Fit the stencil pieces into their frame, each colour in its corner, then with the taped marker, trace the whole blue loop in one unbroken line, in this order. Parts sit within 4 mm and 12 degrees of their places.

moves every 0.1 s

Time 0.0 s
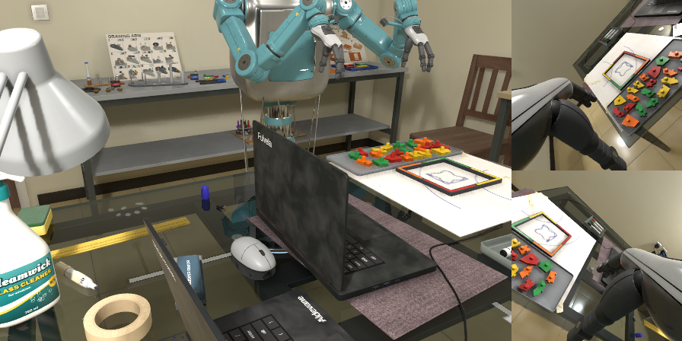C522 R557548576500600500534500406096t515488623i521606624m504606625e497548611 L640551626500600500466500594096t515512623i521394624m504394625e645549702

hold
Lm500502500
Li498500500m500519499
Li496500500m500544485
Li495500500m501555462
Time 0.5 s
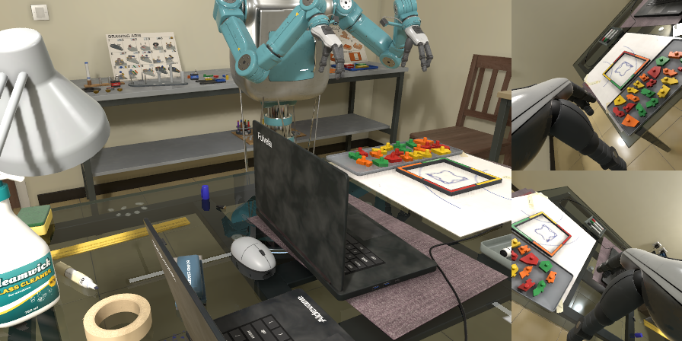C522 R557548576500600500534500406096t515488623i521606624m504606625e497548611 L640551626500600500466500594091t515512623i519394624m504417622e645549702

Lm502540457
Li498500500m502517469
Lm501504487
Lm500501493
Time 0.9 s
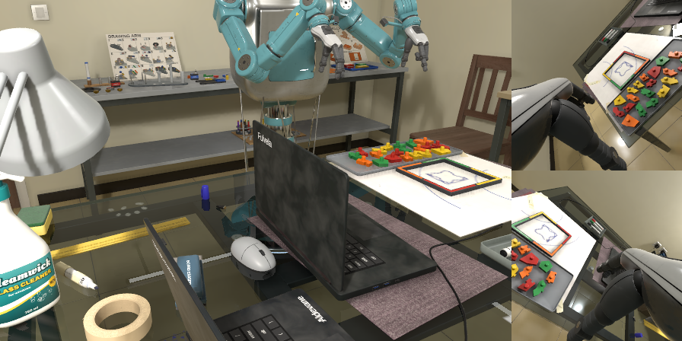C522 R557548576500600500534500406096t515488623i521606624m504606625e497548611 L640551626500600500466500594072t515512623i516395624m506456578e645549702

hold
Lm500500497
Ri501500500
Ri502500500m501500500
Rm502500500
Rm502500500
hold
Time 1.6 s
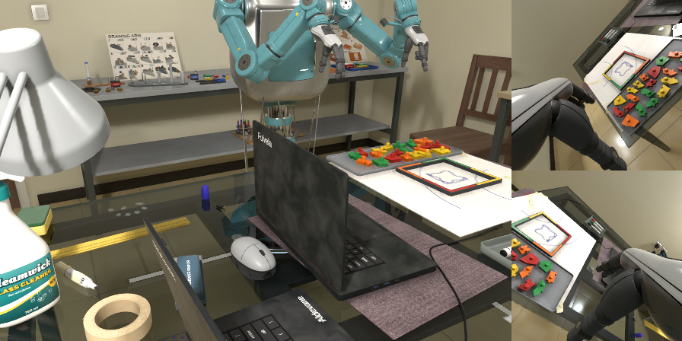C522 R557548576500600500534500406096t515488623i523605624m505606625e497548611 L640551626500600500466500594072t515512623i516394624m506456574e645549702

Ri501500500
hold
Ri500498501
R494501500500499500500t500505501i500491501m500494500e493501498 Lt500494501i500505501
R485503501500498500500t500511501i500486501m500488500e481501494 Lt500489501i500511501
R469506501500496500500t500512501i500488500m500488500e460502489 Lt500488501i500512501
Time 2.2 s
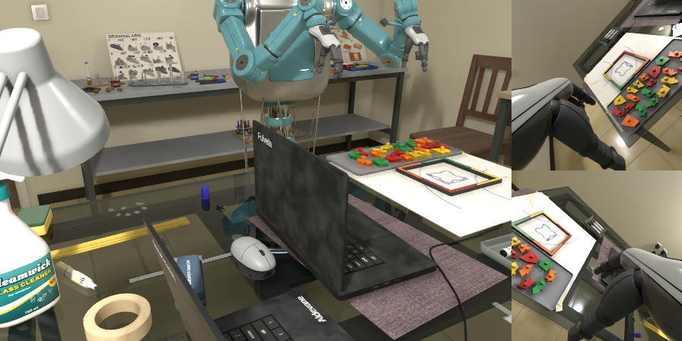C522 R555548576500600500536500407089t515493624i524596626m506600625e493549610 L640551626500600500466500594063t515506624i516401625m506456574e645549702

R452510502500493500500t500513500i500490500m500488500e443508493 Lt500487500i500513500
R439512503500491500500t500512500i500489500m500488500e432511501 Lt500488500i500513500
R434513504500490500500t500512500i500489500m500488500e418502505 Lt500487500i500513500
R433513505501490500500t500512500i500489500m500488500e413494511 Lt500487500i500513500
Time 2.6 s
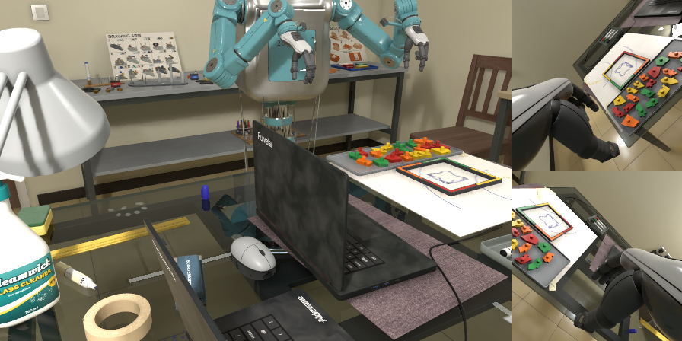C522 R532553577500600499547499411059t515509624i524582626m506585625e465551609 L640551626500600500466500594039t515491624i516418625m506456574e645549702

R435512505501490500500t500511500i500489500m500488500e419493521 Lt500489500i500512500
R447510505501492500500t500510500i500495500m500489500 Lt500491500i500512500
R464506503501495501500t500503500i500495500m500495500 Lt500491500i500504500
R481503501501497501500t500503500m500497500 Lt500492500i499504500
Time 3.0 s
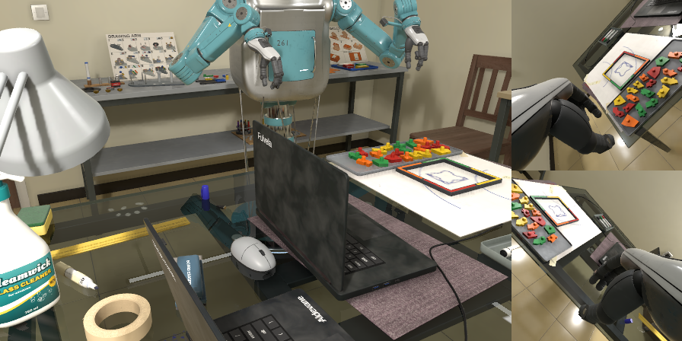C522 R510557579500600500556500417036t515520625i524572626m506572625e438549618 L640551626500600500466500594019t515478624i516431625m506456574e645549702

R492502500t500500499 Lt500497499i500505499
R498501500500500500500t500508499i500496499m500495499 Lt501485496i502520495m500500497
R500500500t500502500i500500499m500499500 Lt500499500i500501500m500500499
Rt500504500i500498500m500498500 Lt501488498i501508498m500500499
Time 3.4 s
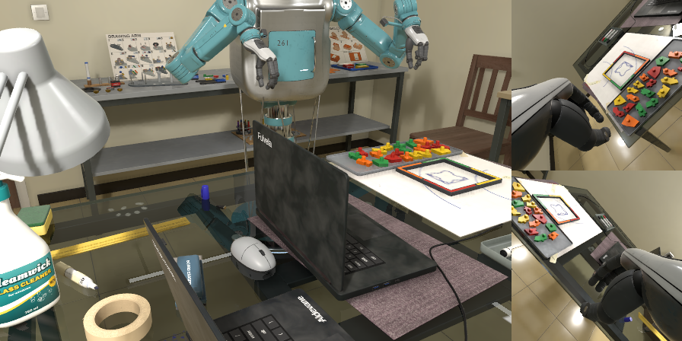C522 R508557579500600500557500418028t515525624i524568625m506568625e436549619 L640551626500600500466500594003t516467623i516443623m506456573e645549702

R500499500t500499500i500502500m500502500 L500499500t499505502i498491503m500500502
R500494500t500499500e498491501 L500493500e503489504
R500485500e496481501 L500485501e505476508
R500477501e496473501 L500477501i500498500e506468508
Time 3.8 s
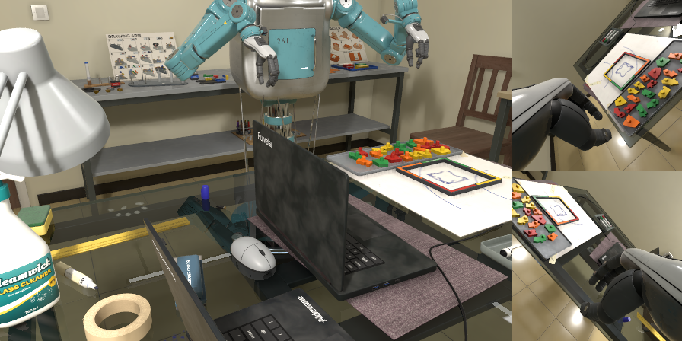C522 R508554579500600500557500418031t515524624i524570625m506570625e435545619 L640547626500600500466500594011t515471624i515435626m506456574e647544703

R500476501e497472501 L499476501e505467507
R500478499e497473502 L500478499e504468507
R500484499e497478504 L501484499e503473508
R500492500e497487502 L500492499e503482507
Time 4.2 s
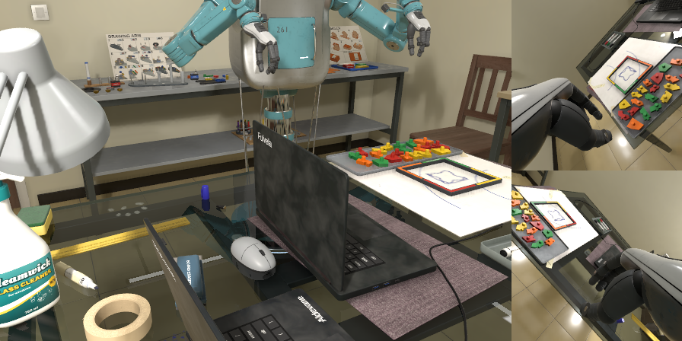C522 R508545579500600500557500418031t515524624i524570625m506570625e434533619 L640539626500600500466500594011t515472625i515435625m506456575e648531706

Le503492504
hold
hold
hold
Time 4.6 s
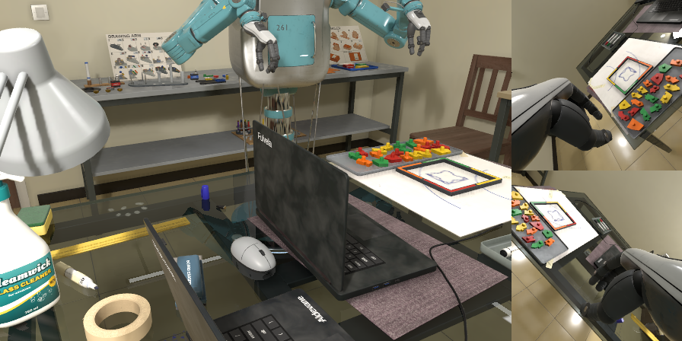C522 R508545579500600500557500418031t515524624i524570625m506570625e434532620 L640538626500600500466500594012t515472625i515435625m506456575e649529707

hold
B501501498
B505507489
L501500500 B512515475
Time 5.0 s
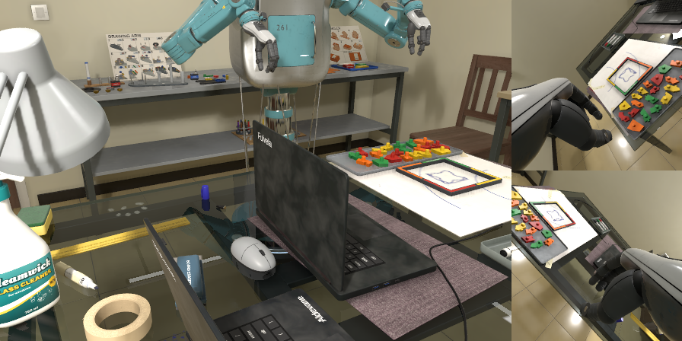C522 R507544579500600500557500418031t515524624i524570625m506570625e434532621 L640538625500600500466500594012t515472625i515435625m506456575e651529705

B519523461
B526530449
B531536439
B534540433
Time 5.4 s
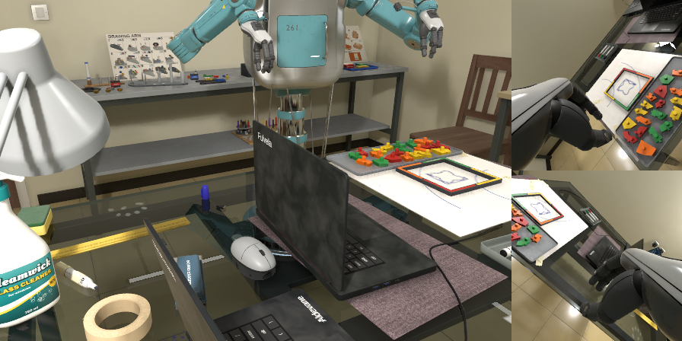C522 R504544577500600500543500410031t515524624i524570625m506570625e438532629 L643538601500600500482500598012t515472625i515435625m506456575e665529680

B536541430
B536541429
B535539432
B531536438
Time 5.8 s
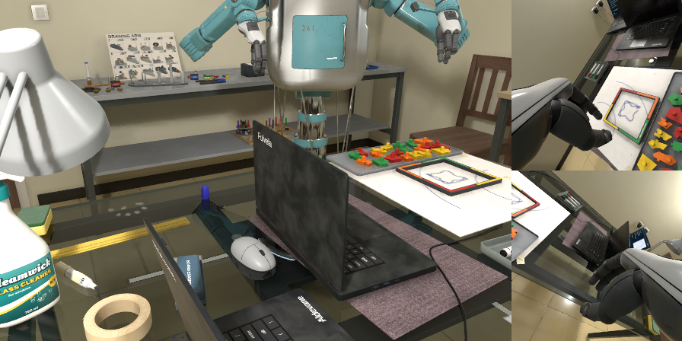C522 R500544574500600500523500403031t515524624i524570625m506570625e447532639 L641538568500600500503500600012t515472625i515435625m506456575e679529640

B527531447
B521525458
B514517471
B506508485
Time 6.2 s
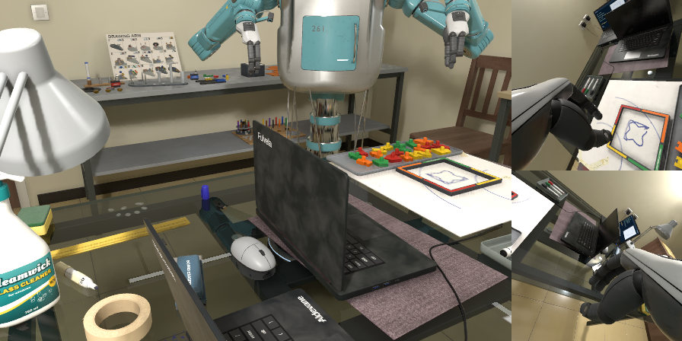C522 R497544572500600500509500400031t515524624i524570625m506570625e453532644 L636538548500600500517500599012t515472625i515435625m506456575e684529614

hold
hold
hold
hold
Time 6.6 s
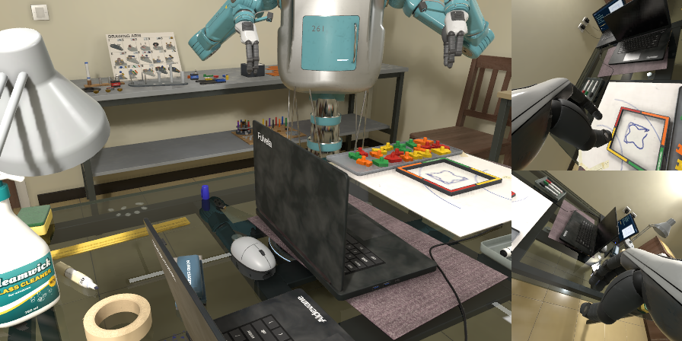C522 R497544573500600500509500400031t515524624i524570625m506570625e453532645 L635538548500600500517500599012t515472625i515435625m506456575e683529614

hold
hold
L499501500
L496506499500497500500
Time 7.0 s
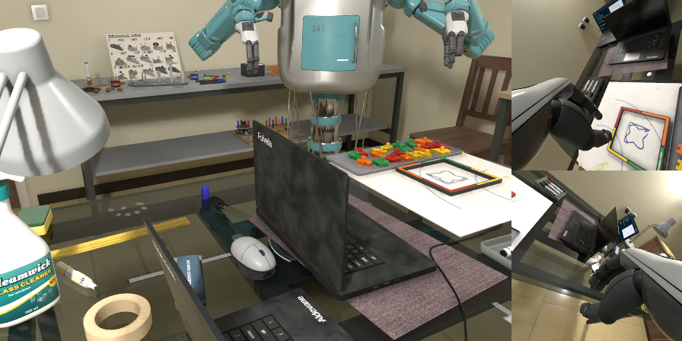C522 R497544573500600500509500400031t515524624i524570625m506570625e453532645 L635538547500600500517500598012t515472625i515435625m506456575e683529613

L491514499500494500500
L482527499500489500500
L475539499500483500500
L469548500500479500500
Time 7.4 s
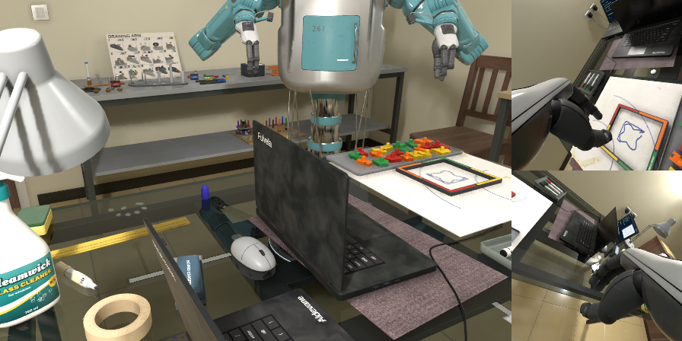C522 R497544573500600500509500400031t515524624i524570625m506570625e453532645 L630546547500600500505500600012t515472625i515435625m506456575e677536613

L466553502500477500500
L464555504500476500500
L464555505499476499500
L464555507499476499500
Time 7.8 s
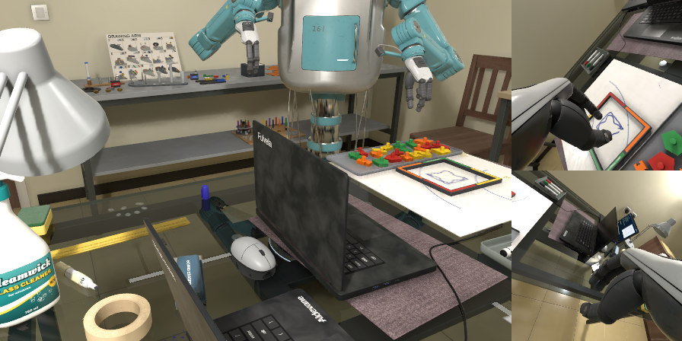C522 R497544573500600500509500400031t515524624i524570625m506570625e453532645 L613571548500600501467499595012t515472625i515435625m506456575e660549613

L464555509499477500500
L467551510500479500500
L472546509500482500500e462512508
L482535506500488500500
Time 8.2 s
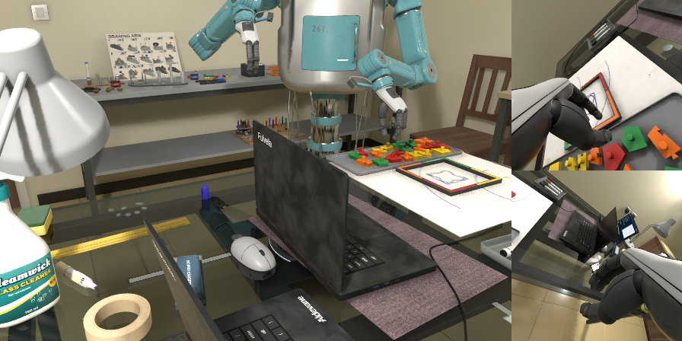C522 R497544573500600500509500400031t515524624i524570625m506570625e453532645 L601591551500600501443499582012t515472625i515435625m506456575e641557617

L492524503499494500500
L497512501
hold
L500500500
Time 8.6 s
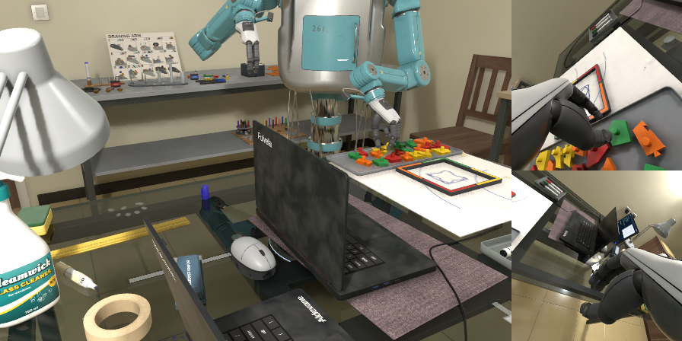C522 R497544573500600500509500400031t515524624i524570625m506570625e453532645 L597599552500600500436500577012t515472625i515435625m506456575e637558619

hold
hold
L500502500
L499505501
L499514501
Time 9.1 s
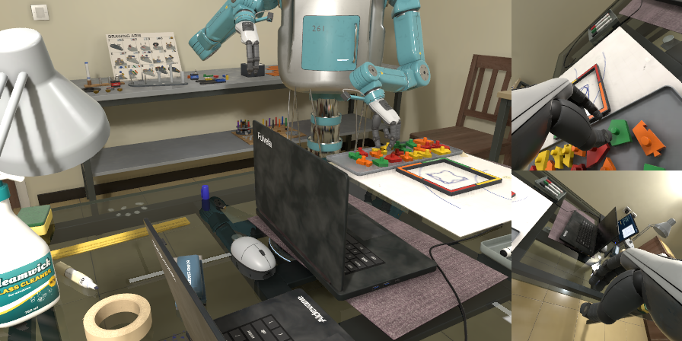C522 R497544573500600500509500400031t515524624i524570625m506570625e453532645 L597600552500600500436500577012t515472625i515435625m506456575e637558619

L500522500
L500520500
L500513500500501500500
L500507500
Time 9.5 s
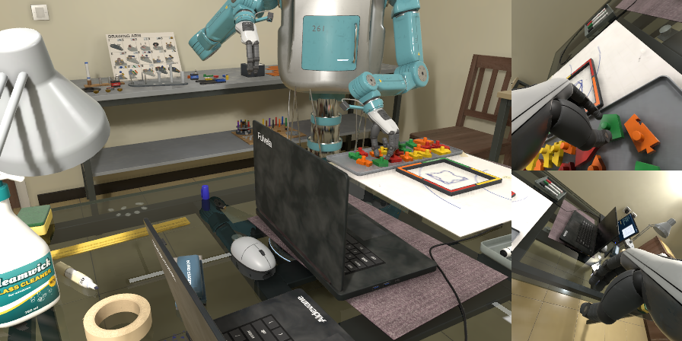C522 R497544573500600500509500400031t515524624i524570625m506570625e453532645 L597608552500600500436500577012t515472625i515435625m506456575e636559620

L500504500500500500500
L500502500
hold
hold
Lt500496500i500503500
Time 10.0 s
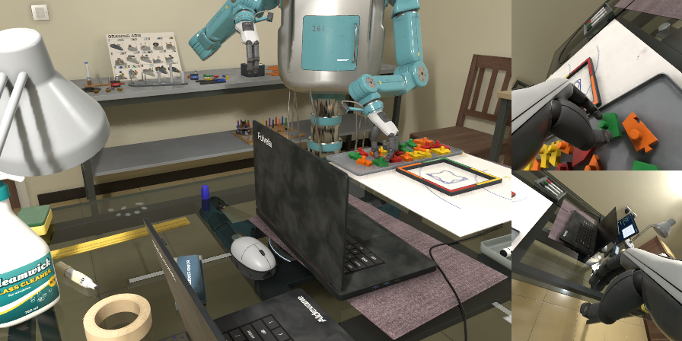C522 R497544573500600500509500400031t515524624i524570625m506570625e453532645 L597609552500600500436500577012t515472625i515435625m506456575e636559621

Lt500494500i500505500
Lt500494500i500505500
Lt500495500i500506500
Lt500495500i500506500
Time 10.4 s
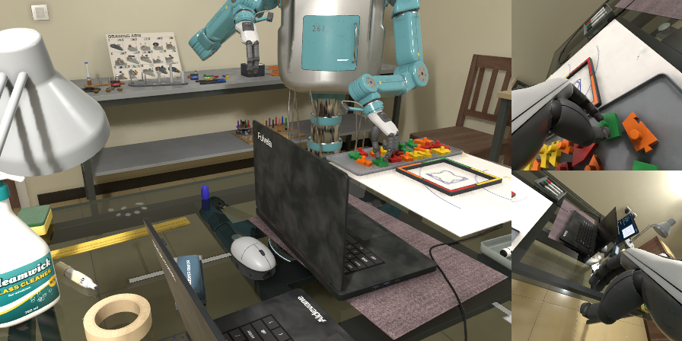C522 R497544573500600500509500400031t515524624i524570625m506570625e453532645 L597609552500600500436500577003t515466625i516440626m506456574e636559621

Lt500495500i501506500
Lt501497499i501504499m500500499
L500497500m500500498
L500491500m500500497
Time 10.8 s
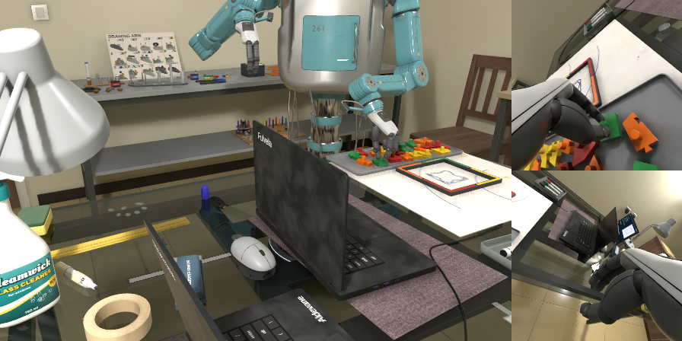C522 R497544573500600500509500400031t515524624i524570625m506570625e453532645 L597608552500600500436500577001t515466625i516442626m506456574e636559621

L502484500t500497499
L504481500500502500500
L513484499500508500500e522496498
L526491498500517500500e542493502
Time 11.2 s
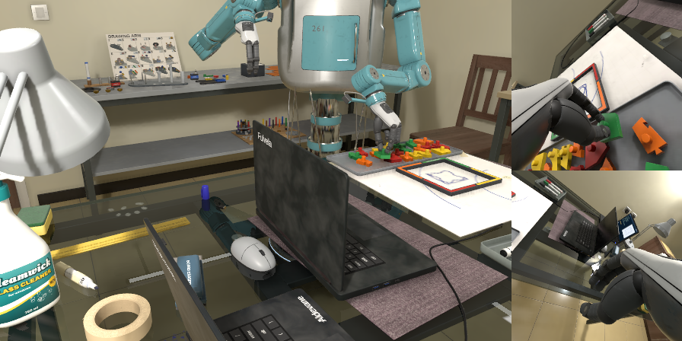C522 R497544573500600500509500400031t515524624i524570625m506570625e453532645 L598602552500600500438500579001t515466625i516442626m506456572e641558620

L535496498500527500500e559487507
L539498499500534500500e568478510
L540499499500538500500e570468509
L539500498501539501500
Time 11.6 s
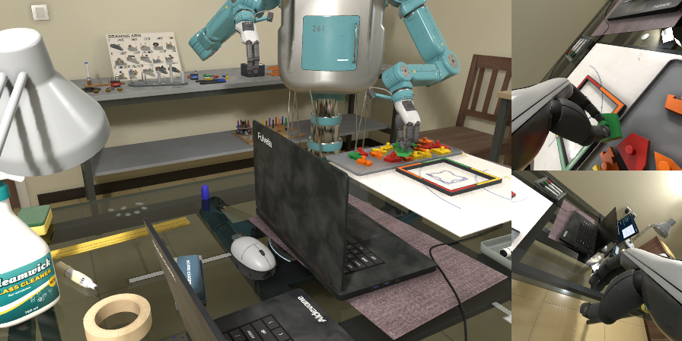C522 R497544573500600500509500400031t515524624i524570625m506570625e453532645 L615600552501600500482501598001t515466625i516442626m506456572e667550623

L538500498501539501500
L538500498500540501500
L537500499500537501500
L535500498500532501500
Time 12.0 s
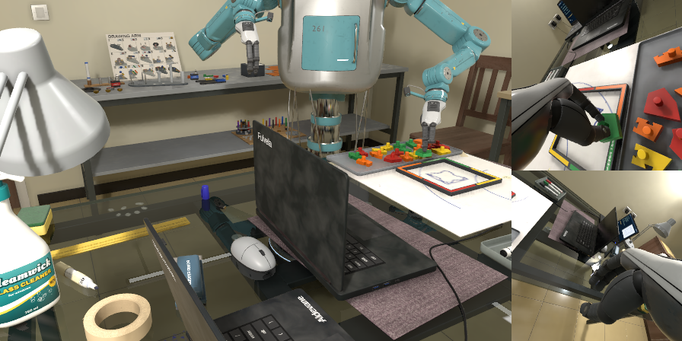C522 R497544573500600500509500400031t515524624i524570625m506570625e453532645 L630601552501600500537500593001t515466625i516442626m506456572e688530624

L533501498501529501500
L532504497500524501500
L531507496500519501500
L521512497500512500500
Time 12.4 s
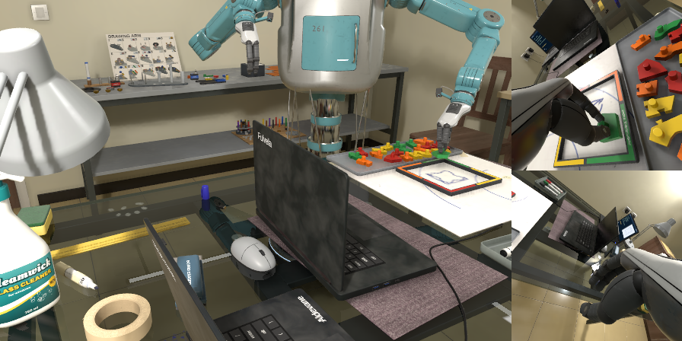C522 R497544573500600500509500400031t515524624i524570625m506570625e453532645 L644602551500600501568500574001t515466625i516442626m506456572e693518620

L508514499
L500511501
L500505500
hold
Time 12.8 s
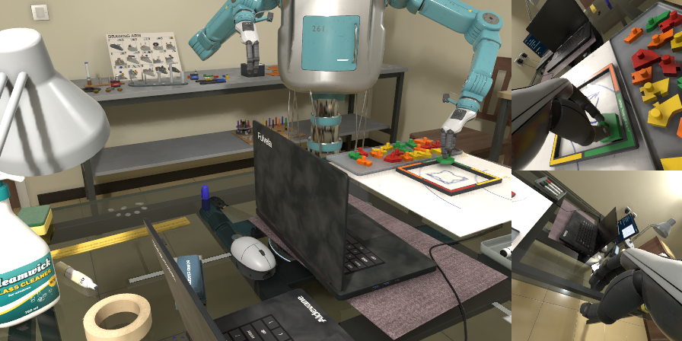C522 R497544573500600500509500400031t515524624i524570625m506570625e453532645 L646606551500600501571500571001t515466625i516442626m506456572e692520619

hold
hold
L499500501498500501500
L499501501496499501500
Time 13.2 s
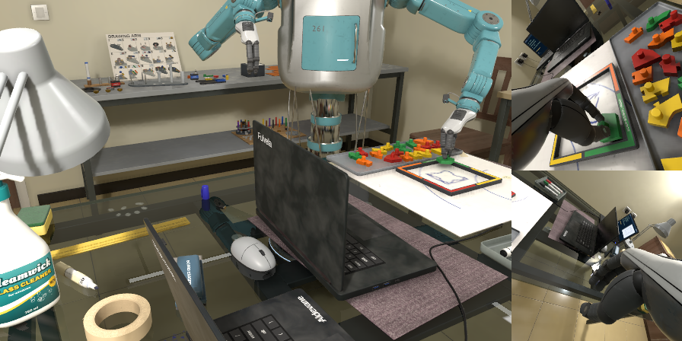C522 R497544573500600500509500400031t515524624i524570625m506570625e453532645 L646607550499600500571501571001t515466625i516442626m506456572e692520620

L500503501
L501505501
L501505500
L500505501
